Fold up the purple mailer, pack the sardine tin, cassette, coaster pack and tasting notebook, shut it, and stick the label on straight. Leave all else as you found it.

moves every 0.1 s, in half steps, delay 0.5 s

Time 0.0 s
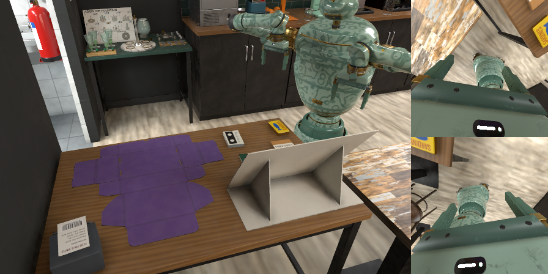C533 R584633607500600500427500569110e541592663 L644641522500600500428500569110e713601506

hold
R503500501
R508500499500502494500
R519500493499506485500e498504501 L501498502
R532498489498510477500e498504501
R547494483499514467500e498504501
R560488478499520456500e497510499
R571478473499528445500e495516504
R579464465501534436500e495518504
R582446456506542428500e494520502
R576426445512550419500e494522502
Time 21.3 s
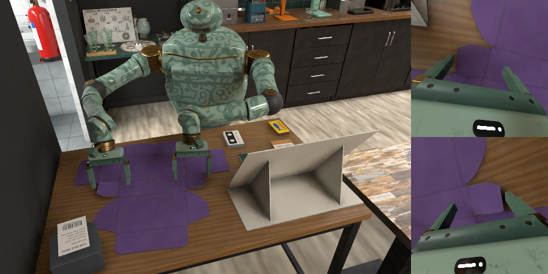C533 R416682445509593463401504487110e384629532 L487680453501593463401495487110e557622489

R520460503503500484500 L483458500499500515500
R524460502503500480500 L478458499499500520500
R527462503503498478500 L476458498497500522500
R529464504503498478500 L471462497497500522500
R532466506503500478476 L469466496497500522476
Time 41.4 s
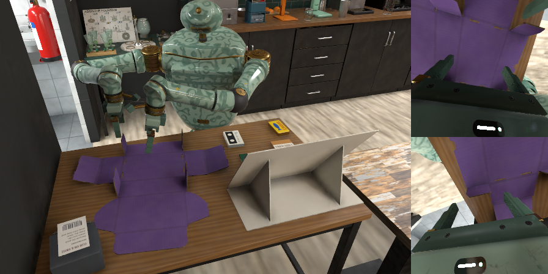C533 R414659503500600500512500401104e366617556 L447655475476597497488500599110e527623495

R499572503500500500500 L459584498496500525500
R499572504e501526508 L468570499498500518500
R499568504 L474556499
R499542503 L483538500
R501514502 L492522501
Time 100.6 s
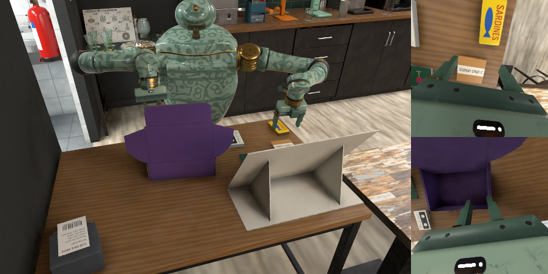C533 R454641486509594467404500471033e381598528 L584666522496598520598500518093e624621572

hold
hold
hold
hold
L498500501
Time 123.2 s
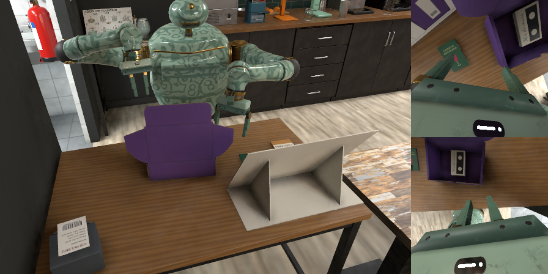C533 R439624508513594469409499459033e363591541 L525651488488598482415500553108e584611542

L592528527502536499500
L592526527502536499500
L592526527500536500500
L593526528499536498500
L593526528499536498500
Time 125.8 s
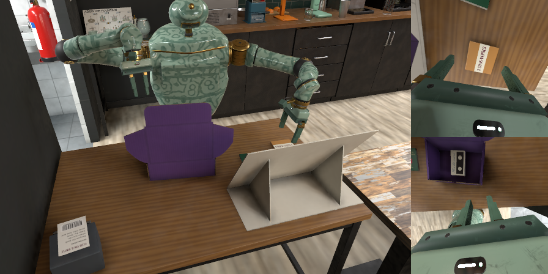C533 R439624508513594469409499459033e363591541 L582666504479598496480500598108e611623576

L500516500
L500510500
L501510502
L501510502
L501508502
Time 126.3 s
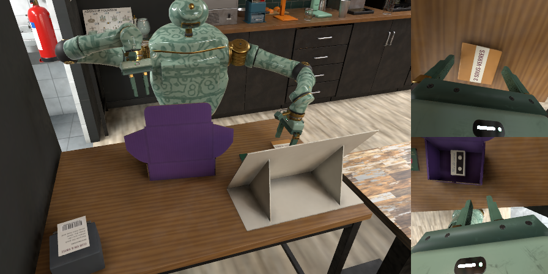C533 R439624508513594469409499459033e363591541 L581681506479598496481500598108e611629578

hold
hold
L500504500502502499486
L500502500502502499470
L499498503
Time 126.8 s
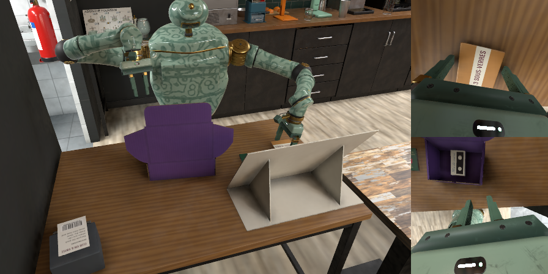C533 R439624508513594469409499459033e363590541 L581684506479598495481501598108e611631579

L499494503
hold
hold
hold
L500472500
L498446501500498500500
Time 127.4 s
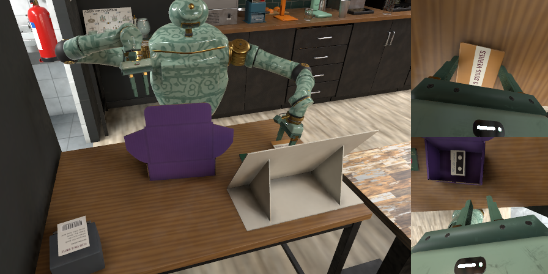C533 R439624508513594469409499459033e363591540 L581684506480598496481500598089e611631578

L493430498500496500500
L481432494500492500500
L457444486500482500500
L433456479500474500500
L417464476500468500500
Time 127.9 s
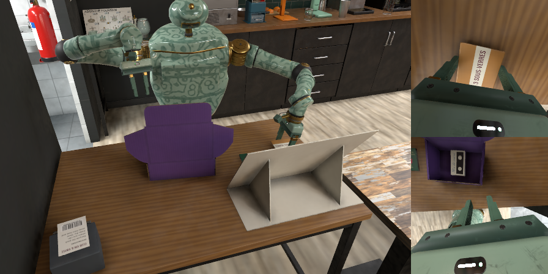C533 R439624508513594469409499459033e363591541 L581682506480598496481500598089e611630578

L412468474500466500500
L410470473501464502500
L410470473501464502500
L410470473498464501500
L410470473498462501500
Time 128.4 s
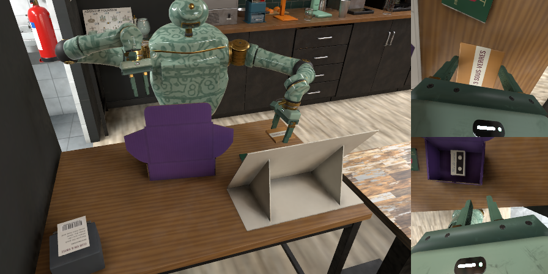C533 R439624508513594469409499459033e363590541 L572666503481598493469500595089e610624573

L410472475500462500500
L411476472500464500500
L411480472498464501500
L410486475498464501500
L411490477498464501500
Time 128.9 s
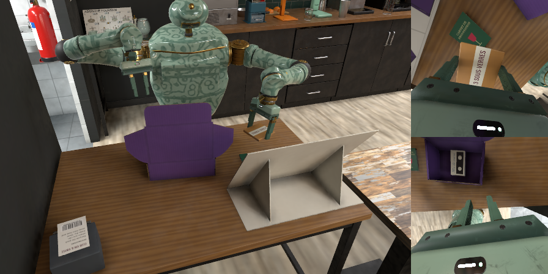C533 R439624508513594469409499459033e363590540 L549659496484598488440500580089e601620559

L410496475500464500500
L410500475501464502500
L412502474498464501500
L412502474498464501500
L410502475498464501500
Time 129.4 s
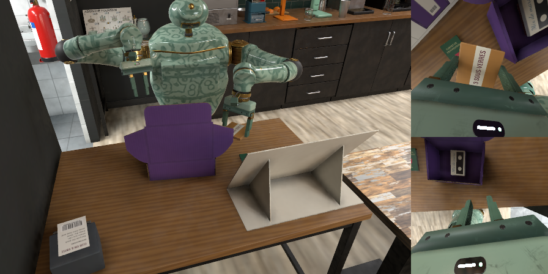C533 R439624508513594469409499459033e363590540 L525653489489598483417500556089e586613544

L411504477498464501500
L413504476498464501500
L412504474498464501500
L417504476498466501500
L447502487498478501500
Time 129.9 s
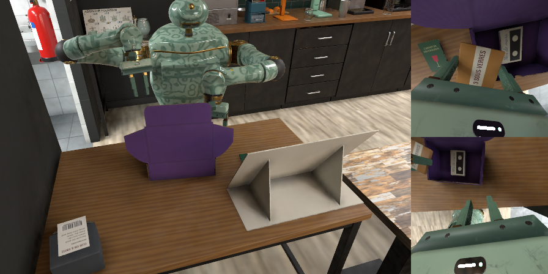C533 R439624508513594469409499459033e363590540 L502653482495598480403500525089e564607532

L480500497
hold
L503500501501500502500
hold
L500498500
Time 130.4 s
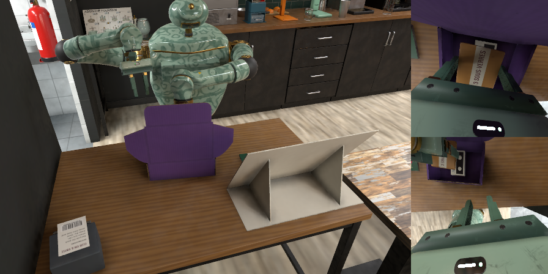C533 R439624508513594469409499459033e363590540 L479655475502598480400501492089e536604529

hold
hold
L499534503
L498566505500502500500
L498578505
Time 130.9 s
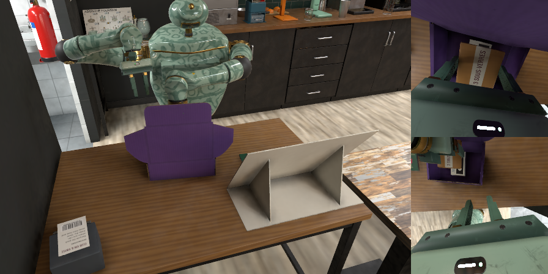C533 R439624508513594469409499459033e363590541 L476655475502598479401500488089e533604529

L499564504
L499542504
L499522503
L501512502
L501510502
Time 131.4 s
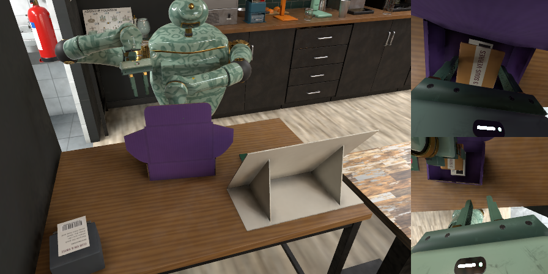C533 R439624508513594469409499459033e363591541 L476662475502598480401500489089e533608529

L500510500
L498510501
hold
hold
hold
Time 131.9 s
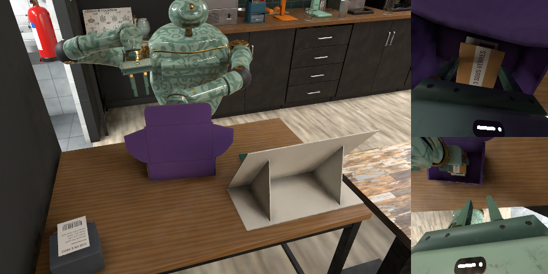C533 R439624508513594469409499459033e363590541 L476672475502598480401500489089e533615528

L501500502500500500510
L501500502500500500517
L501498502
hold
hold
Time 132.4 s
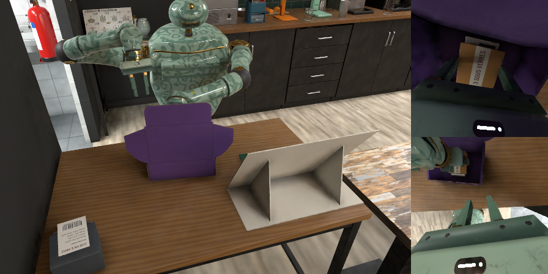C533 R439624508513594469409499459033e363590541 L476674475502598479401500489089e533616528

L500490500
L500454500
L503416501
L517404500
L536416500
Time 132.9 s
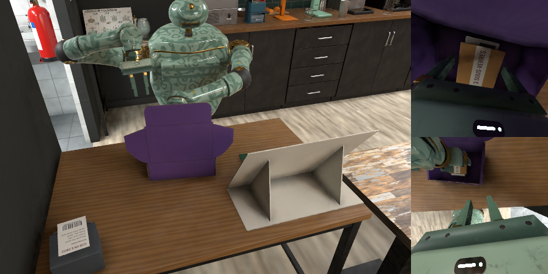C533 R439624508513594469409499459033e363591541 L476674475502598479401500489106e533616528

L565442498500498500500
L589466500502496499500
L603488502502496499500
L608502504500496500500
L608514506
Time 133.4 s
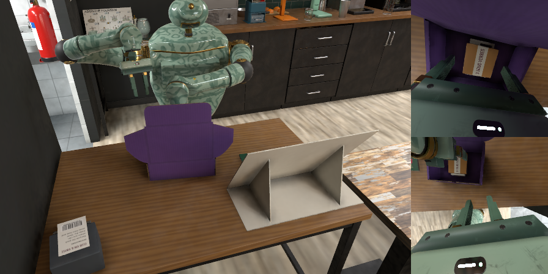C533 R439624508513594469409499459033e363590541 L478658475502598479401500489106e535608528

L606522507502496499500
L605528509
L605532509
L605532509
L605532509500498500500
